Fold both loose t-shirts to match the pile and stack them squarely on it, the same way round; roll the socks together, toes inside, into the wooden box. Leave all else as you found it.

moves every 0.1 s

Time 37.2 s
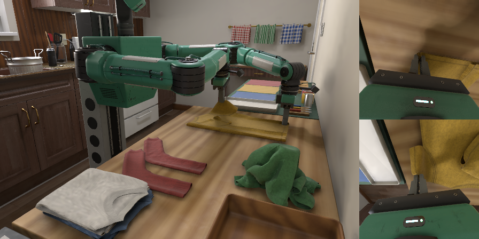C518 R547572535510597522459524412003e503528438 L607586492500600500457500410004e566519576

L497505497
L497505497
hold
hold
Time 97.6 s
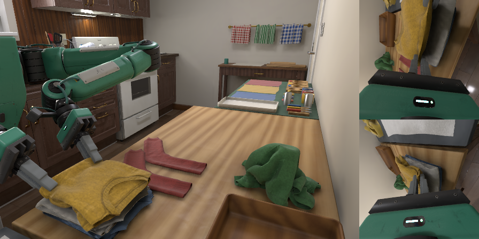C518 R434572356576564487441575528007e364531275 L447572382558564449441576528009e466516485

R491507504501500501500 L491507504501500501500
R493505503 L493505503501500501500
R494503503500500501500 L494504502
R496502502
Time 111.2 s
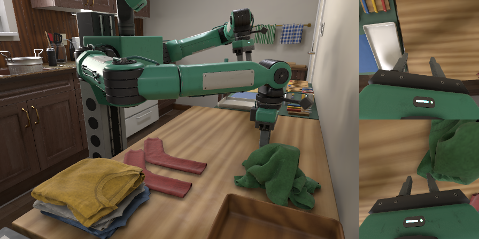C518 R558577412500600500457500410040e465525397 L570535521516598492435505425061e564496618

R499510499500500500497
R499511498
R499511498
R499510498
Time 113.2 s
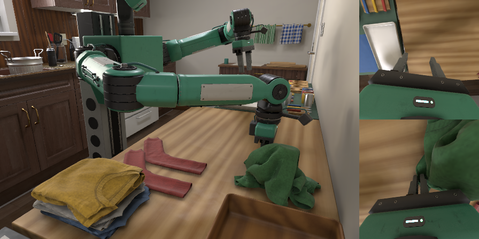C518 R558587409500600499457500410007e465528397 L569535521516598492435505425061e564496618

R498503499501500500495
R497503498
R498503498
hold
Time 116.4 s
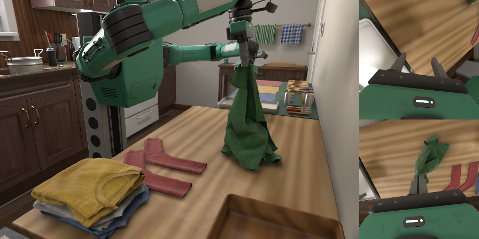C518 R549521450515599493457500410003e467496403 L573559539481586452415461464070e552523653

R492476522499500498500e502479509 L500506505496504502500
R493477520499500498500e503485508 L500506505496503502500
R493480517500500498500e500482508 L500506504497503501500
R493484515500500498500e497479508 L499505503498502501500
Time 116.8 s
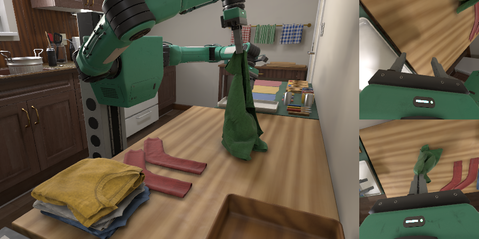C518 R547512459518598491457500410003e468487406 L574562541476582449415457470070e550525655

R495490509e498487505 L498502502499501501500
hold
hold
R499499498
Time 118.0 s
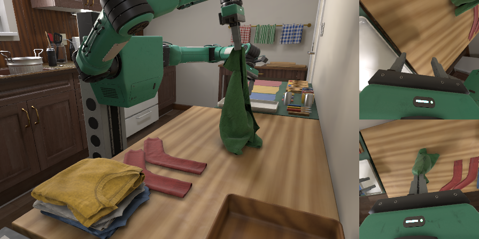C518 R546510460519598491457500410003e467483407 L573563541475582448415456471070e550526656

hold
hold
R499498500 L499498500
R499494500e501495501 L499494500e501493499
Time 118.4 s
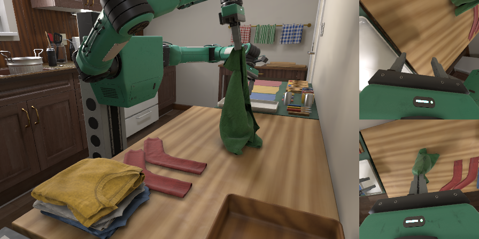C518 R546510460519598491457500410003e467483408 L573562541475582448415456471070e550526656

R498488500e501489500 L499488500e501487499
R497482500e501484500 L498482499e501483498
R498479499e501481501 L498478499e501481498
R499475499e502479502 L499474499e502480498
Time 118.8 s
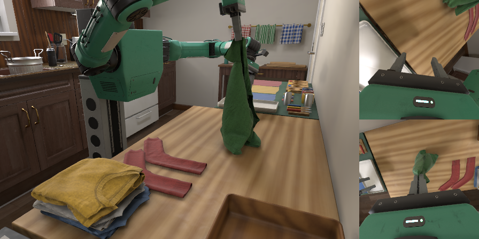C518 R546501460519598491457500410003e466476408 L573554541475582448415456471070e550518656

R499475500e502479502 L499475500e501479498
R498478500e502481501 L499479500e501480498
R498479500e502482500 L499479500e501481498
R499479499e502481500 L499479500e501480498
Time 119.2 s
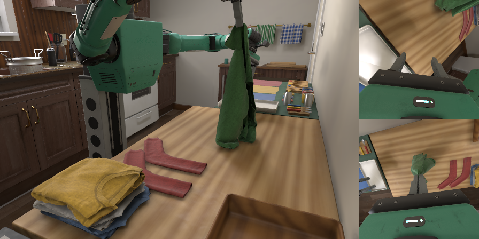C518 R546491460519598491457500410003e467466408 L573544541475582448415456471070e550509656

R499479499e501480500 L498479500e501480498
R498479500e501480501 L498478500e501480498
R498480500e501481501 L499479499e501481498
R498480500e502482501 L499480499e502482498
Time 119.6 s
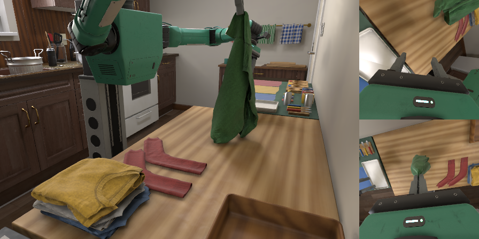C518 R546482460519598491457500410003e467457408 L573535541475582448415456471070e550500656

R498480499e502482500 L499481500e501481498
R498479499e502481500 L498479500e501480499
R498478500e502480501 L498477500e501479498
R498479500e502481501 L498479500e501480498
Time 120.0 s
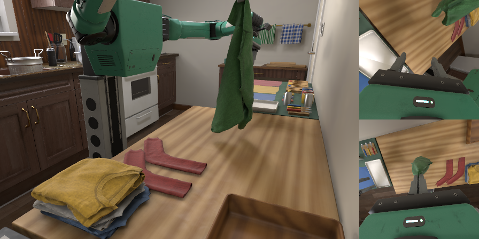C518 R546473460519598491457500410003e467448408 L573526541475582448415456471070e550491656

R499481500e502482501 L499481500e502482498
R499481499e502482501 L499481499e502482498
R498481499e501482500 L499481499e502482498
R498482499e501482500 L498482499e501482498
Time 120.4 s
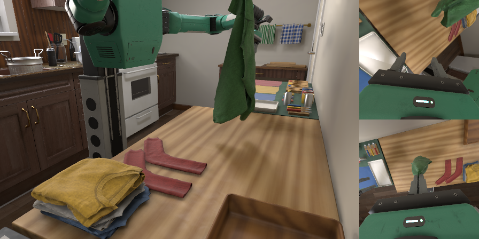C518 R546465460519598491457500410003e466440408 L573518541475582448415456471070e550482656

R498486500e502485499 L498486500e501483499
R498492500e501491499 L499491500e501490499
Re501498500
L499499499
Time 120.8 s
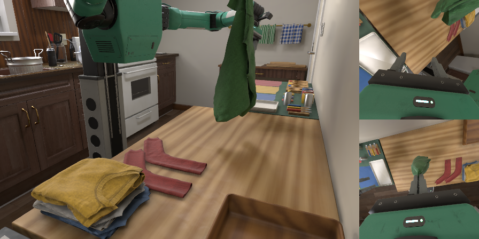C518 R546463460519598491457500410003e466435407 L573515541475582448415456471070e550478656

hold
hold
hold
hold
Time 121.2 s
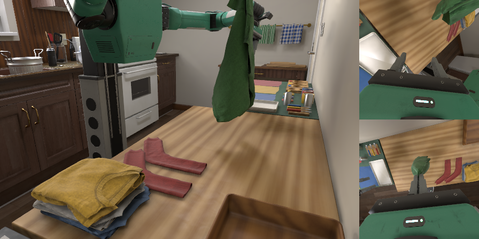C518 R546463460519598491457500410003e466435407 L573515541475582448415456471070e550478656

hold
hold
hold
hold
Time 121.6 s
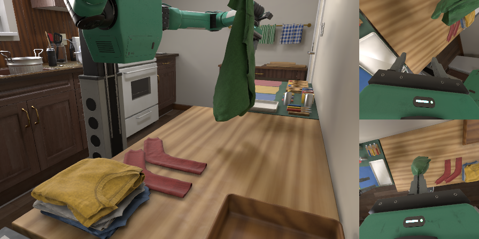C518 R546463460519598491457500410003e466435407 L573515541475582448415456471070e550478656

hold
hold
hold
hold
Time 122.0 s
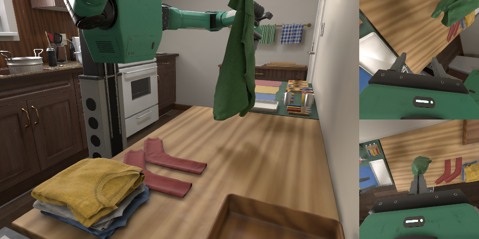C518 R546463460519598491457500410003e466435407 L573515541475582448415456471070e550478656

hold
hold
hold
R498499498 L498499505502498500500
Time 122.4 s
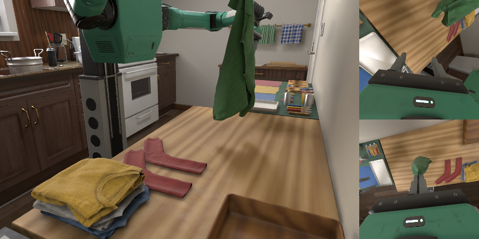C518 R546463460519598491457500410003e466435407 L573515541476582448415456470070e550478656

R498499496 L499499512504495499496
R498499493 L499499516506494499500
R497499490 L499500517507493499497
R497499487 L499500518508492499500
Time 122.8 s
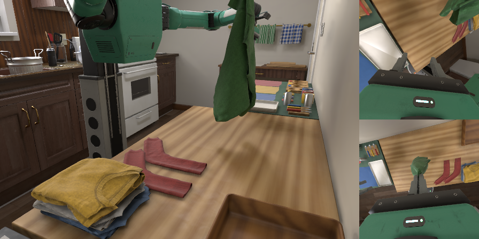C518 R546463457519598491457500410003e465436406 L574516549482587454418461458064e547476659

R498500485 L499500521509491500497
R498500483 L500500522509490500500
R497500482 L500500524509490499496
R497500481 L499500525510490499500
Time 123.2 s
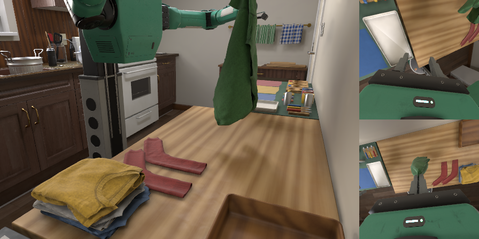C518 R545463449519598491457500410003e462438403 L574516559489593464426468441057e543475664

R497499480 L499500525510490499497
R497499480499500500500 L500500524510489499500
R497500480 L500500524510489499497
R497500481 L500500524510490499500
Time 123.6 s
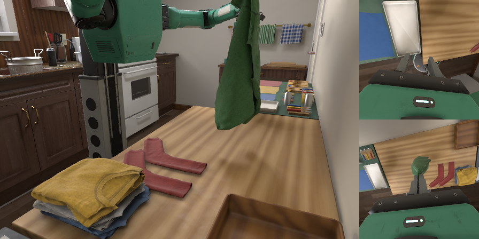C518 R545463440519598491457500410003e459440401 L575517570495597478437480425051e540474667

R497500482 L499500523510490499500e495496505
R497500483 L499500523509490499500e495495504
R497500484 L500500522509491499495
R498499487 L500501520508492500500
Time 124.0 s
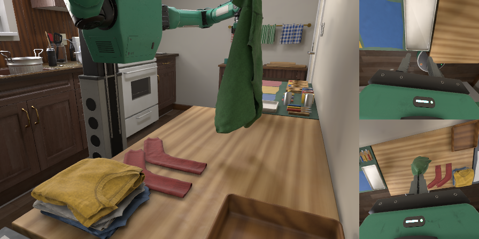C518 R544463433518598491457500410003e456441398 L575517580499600491448491415046e537473670

R498499489 L499500518507493500500
R498499493 L499500516507494499500
R498499496 L499499513506494499500
R498499498 L499499507
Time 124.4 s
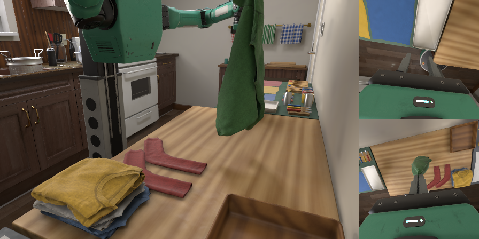C518 R544463431518598491457499410003e454442398 L576517587500600499457500410046e535473671

hold
hold
hold
hold
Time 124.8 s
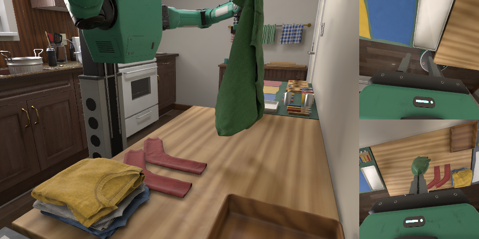C518 R544463430518598491457499410003e454442398 L576517587500600500457500410046e535473671

hold
hold
hold
hold
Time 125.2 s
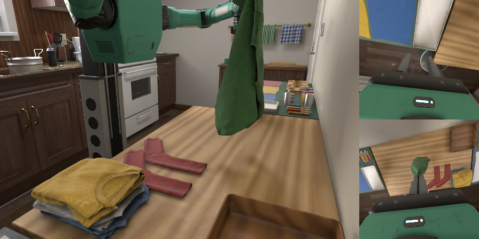C518 R544463430518598491457499410003e454442398 L576517587500600500457500410046e535473671

R499502499 L498502500
R498508499e500507501 L498508500e502508498
R498516500e500516501 L499516500e502518498
R499522500e501523500 L499522499e502522498
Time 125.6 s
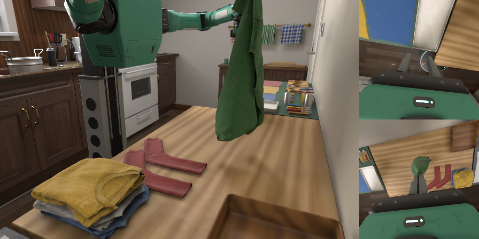C518 R544469430519598491457499410003e454446398 L576523587500600500457500410046e535477672

R499524500e501524499 L499524499e502521498
R498521500e501522499 L499521500e502520499
R498517500e501519500 L498517500e502518499
R498516500e501518501 L498516500e502518498
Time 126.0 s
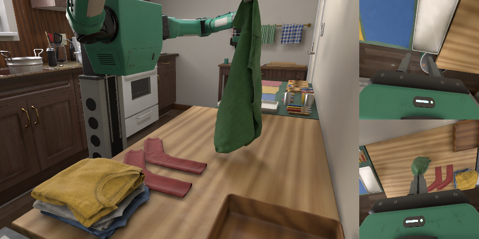C518 R544479430519598491457499410003e454455397 L576533587500600500457500410046e535485672

R499515500e501518502 L499514500e502519498
R499508499e502513502 L499508500e502514498
hold
hold
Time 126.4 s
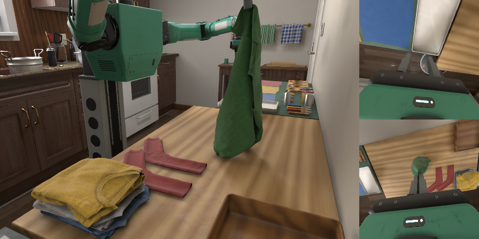C518 R544482430519598491457499410003e454460398 L576536587500600500457500410046e535491671

hold
hold
R499500500
hold
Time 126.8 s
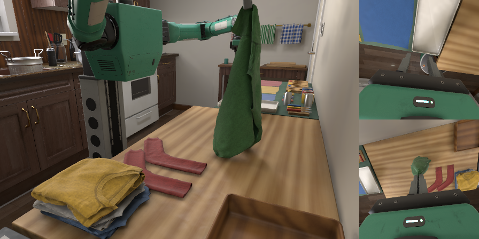C518 R544482430518598491457499410003e454460398 L576536587500600500457500410046e535491672

hold
hold
hold
hold
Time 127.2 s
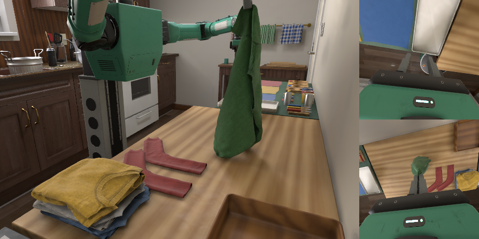C518 R544482430518598491457499410003e454460398 L576536587500600500457500410046e535491671

hold
R501503504
R503506509
R504508512501500500500
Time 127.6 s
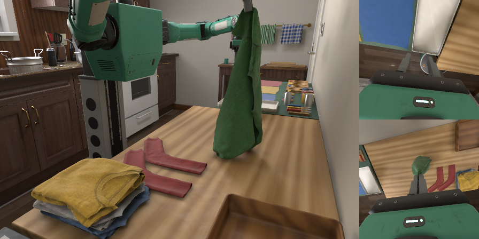C518 R545484433518598491457499410003e455460398 L576536587500600500457500410046e535491672

R505509513
R505511514501500501500
R506512515
R507513516
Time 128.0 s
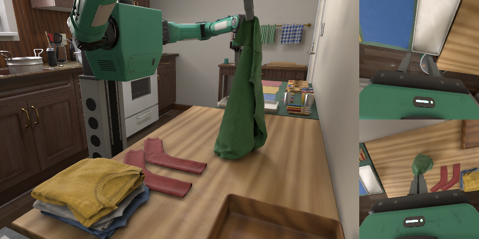C518 R549489440517598492457500410003e460462400 L576536587500600500457500410046e535491671

R507514517
R507516519501499501500
R508518520
R509520521501500501500
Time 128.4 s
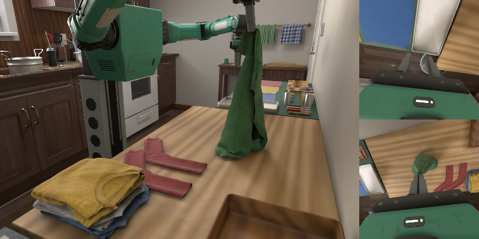C518 R553497448516598493458500409003e466464403 L576536587500600500457500410046e535491672

R509522522
R509524523501500501500e518506511
R510526523501500502500
R510528524
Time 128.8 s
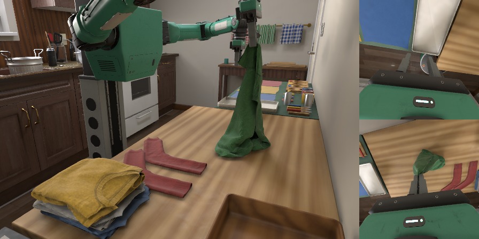C518 R558509459513599494457500410003e474467407 L576536587500600500457500410046e535491671

R511529526501500501500
R511531526501500501500
R512532526501500501500
R511532527501500501500
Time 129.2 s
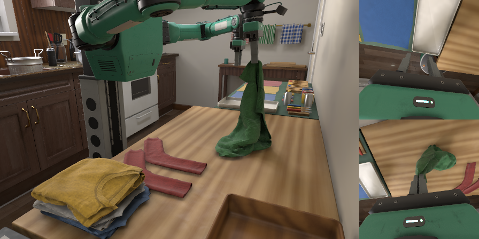C518 R564523471511599495457500410003e483473414 L576536587500600500457500410046e535491671

R511532527501500501500
R511532526501500501500
R511532527501500501500
R511530526501500501500
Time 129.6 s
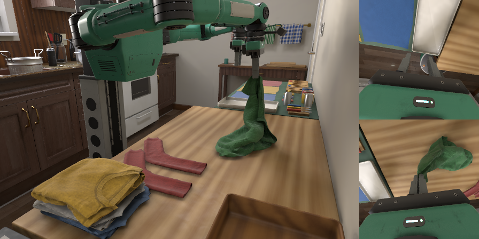C518 R569538483509600496457500410003e493481422 L576536587500600500457500410046e535491671

R511528525501500501500
R510528525501500501500
R510527523501500501500
R510526523501500501500
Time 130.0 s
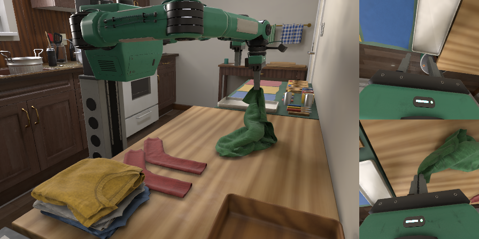C518 R575551494506600498457500410003e500488432 L576536587500600500457500410046e535491671

R509525523500500501500
R509525522500500501500
R509524521501500501500
R508522520
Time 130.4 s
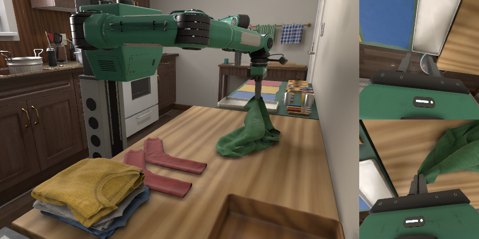C518 R579562504504600498457500410003e506495442 L576536587500600500457500410046e535491671

R508522520501499501500
R508520519
R507519517501500501500
R506518516
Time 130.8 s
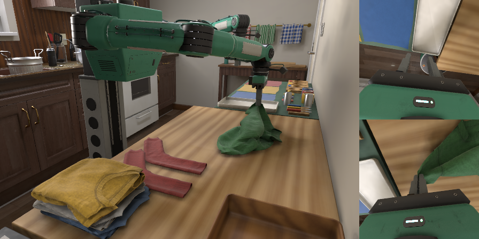C518 R583572512502600499457500410003e510501453 L576536587500600500457500410046e535491671

R506517515
R506515514500500500500
R505514513501500501500
R504512512
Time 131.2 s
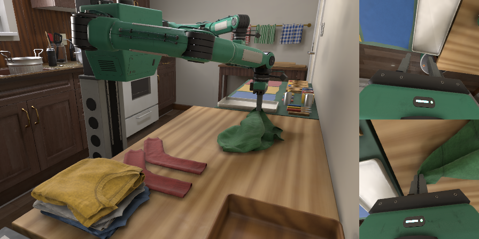C518 R586578518501600500457500409003e512507462 L576536587500600500457500410046e535491671

R503510510
R501506506500500500500
hold
hold
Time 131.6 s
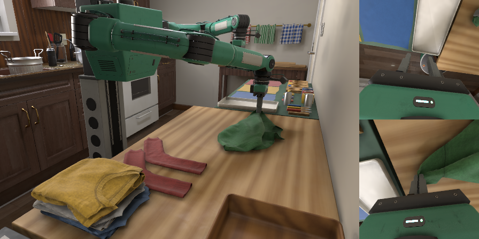C518 R587582521500600500457500410003e513509466 L576536587500600500457500410046e535491671

hold
hold
R499500501500500500510
R500501502500500500519
